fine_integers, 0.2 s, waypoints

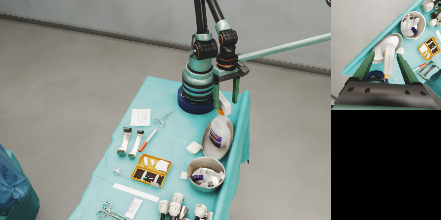R 207 142 211, 18 12 -98, 68 -73 3, 64. Camera 1069 211 984, -68 -23 -69, -31 95 -1
20749,14193,21149,-28637,-11261,-3217,6366

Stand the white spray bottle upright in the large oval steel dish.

20683,14065,21849,-28633,-11258,-3241,7366
